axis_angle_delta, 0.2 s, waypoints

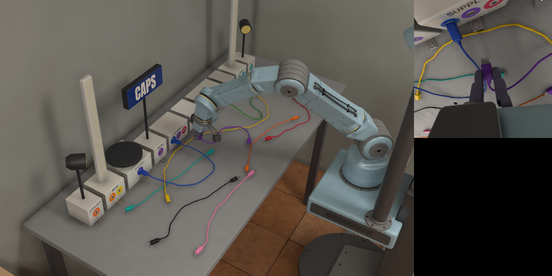R 643 228 81, 24 -2 -97, -11 -99 -1, 15. Base. Camera -167 1444 1286, 41 -65 -64, -84 -54 1

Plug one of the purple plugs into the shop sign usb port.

position: 1.3 5.0 0.0; rotation: 0.02 -0.08 1.00 4.0; gripper: 0.0
base: 0.0 0.0 0.0
